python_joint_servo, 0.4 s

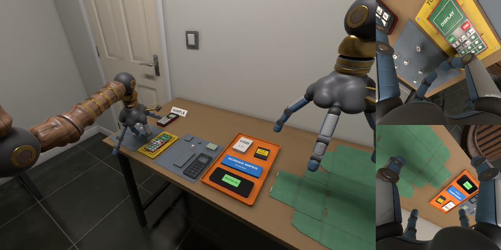R joints 55 76 -109 105 71 -76 -35, 623 -267 1045, 0 0 -100, 0 100 0, 195, tips 0 -110 179, 109 0 179, 0 109 179, -109 0 179. L joints 8 -3 11 99 -2 -88 74, 527 410 840, 12 10 -99, 6 -99 -9, 16, tips 0 18 163, 143 0 160, 0 -18 163, -146 0 158. Torso joints 585. Base. Camera 105 -255 1358, 64 55 -53, 63 -78 -5
right.servo_j([0.954, 1.334, -1.907, 1.839, 1.242, -1.319, -0.603])
right.gripper.move(0.195)
right.move_thumb(0.000, -0.110, 0.179)
right.move_index(0.109, 0.000, 0.179)
right.move_middle(0.000, 0.109, 0.179)
right.move_ring(-0.109, 0.000, 0.179)
left.servo_j([0.139, -0.050, 0.187, 1.737, -0.043, -1.539, 1.300])
left.gripper.move(0.016)
left.move_thumb(0.000, 0.018, 0.163)
left.move_index(0.143, 0.000, 0.160)
left.move_middle(0.000, -0.018, 0.163)
left.move_ring(-0.146, 0.000, 0.158)
torso.move(0.585)
base.move(0.000, 0.000, 0.000)

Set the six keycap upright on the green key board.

right.servo_j([0.955, 1.335, -1.907, 1.840, 1.242, -1.320, -0.603])
left.servo_j([0.281, 0.124, 0.321, 1.551, -0.035, -1.640, 1.032])
left.move_index(0.147, 0.000, 0.157)
left.move_ring(-0.145, 0.000, 0.158)
